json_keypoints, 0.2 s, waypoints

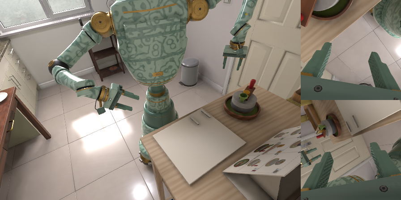R 377 -156 257, 0 81 -58, -1 -58 -81, 62. L 177 420 222, 0 0 -100, -54 -84 0, 62. Base. Camera 928 -99 738, -75 3 -66, 14 98 -11
{"right": {"points": [376.8, -253.4, 326.9, 377.4, -131.8, 290.8, 376.2, -179.5, 223.8]}, "left": {"points": [177.5, 420.7, 341.7, 154.8, 385.8, 221.9, 199.1, 455.2, 221.5]}, "base": [0.0, 0.0, 0.000]}

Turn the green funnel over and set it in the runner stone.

{"done": true}
